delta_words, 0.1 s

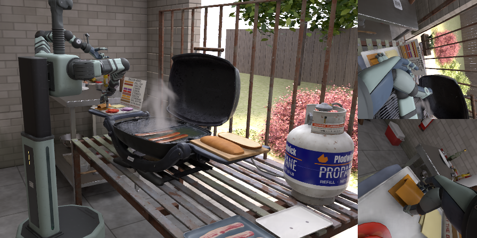R -518 485 2354, -4 100 4, -69 -5 72, 54, tips 13 7 105, 18 73 106, 3 75 105, -10 77 102. L -484 114 2313, 100 -1 3, 1 -77 -64, 39, tips 12 -4 104, 13 -74 105, 6 -37 62, -8 -34 55. Base. Camera 772, 1 24 97, 100 -2 0

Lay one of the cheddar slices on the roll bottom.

R away 1 close 4t500503500i500497500m500499500r500500500 L tipaway 0t500500500i500500500m500500499r500500500 B500500500
